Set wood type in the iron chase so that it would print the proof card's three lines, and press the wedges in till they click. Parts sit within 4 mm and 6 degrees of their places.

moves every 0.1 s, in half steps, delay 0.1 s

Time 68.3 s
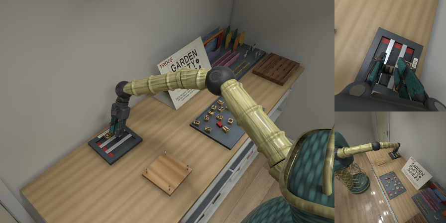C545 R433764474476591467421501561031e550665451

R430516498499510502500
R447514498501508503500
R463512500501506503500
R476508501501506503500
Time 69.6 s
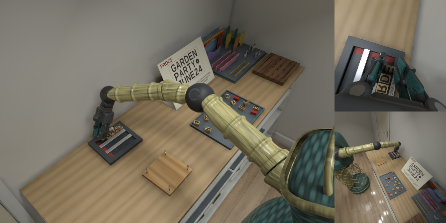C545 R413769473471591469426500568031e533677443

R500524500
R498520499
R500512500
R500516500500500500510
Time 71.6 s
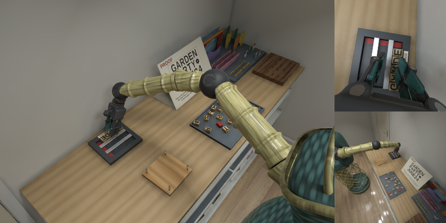C545 R431766480471593476440502580035e549663450

R621500547504538491500
R623500548503538493500
R625500548503538493500
R625500548503538493500
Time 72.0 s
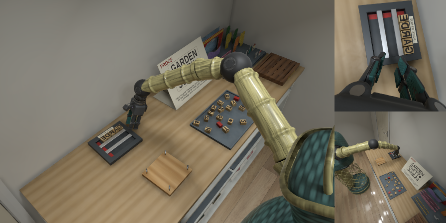C545 R458766490471595487466502594035e568648454

R622500549502538494500
R624500550504538495500
R627500549504538495500
R627498549503538497500e565460494
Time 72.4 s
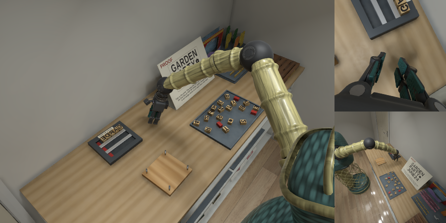C545 R485766501471596498495501600035e583636454

R627498549503540499500
R627498549504540500500
R627498549504538500500
R627498549504538501500
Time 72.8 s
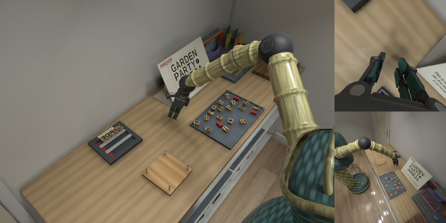C545 R510766510472596507521499598035e597628453

R629498550505538504500
R631500551505538504500
R628500547505538504500
R620498544504536506500
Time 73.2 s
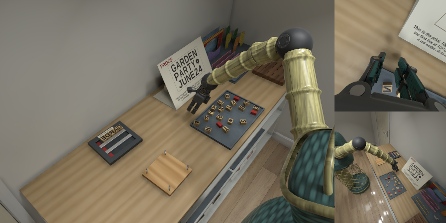C545 R542766522473594519552497586035e611623451

R613500541504532506500
R600506536504530506500
R587510531502526505500
R568512525503520503500
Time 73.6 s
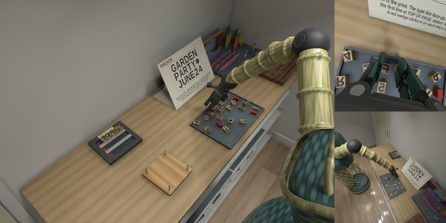C545 R567766531474592528572499570035e624622449

R553512517503516503500
R536508512504510501500
R523506507502506501500
R511504504
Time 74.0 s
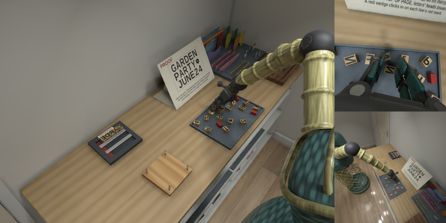C545 R579769535475591533579500561035e630624449

R504500501500502500500
R501498498
hold
hold
